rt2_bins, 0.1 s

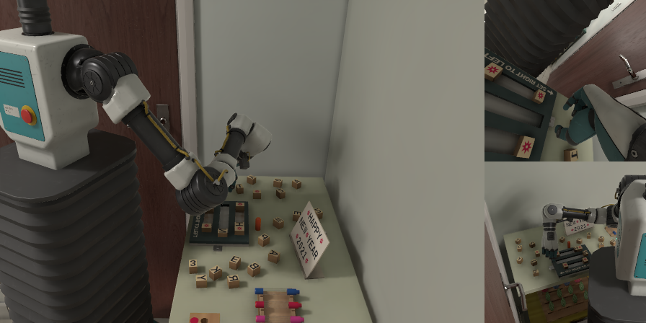R 336 -293 888, 12 6 -99, -27 96 3, 21, tips 15 22 124, 15 72 125, 6 43 73, -10 40 64, -22 39 56. Base. Camera -671 -852 1583, 80 39 -46, 45 -89 2

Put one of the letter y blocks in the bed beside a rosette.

0 145 126 128 128 125 115 200 128 128 128 128 128 128 129 128 129 128 128 128 128 128 129 128 128 128
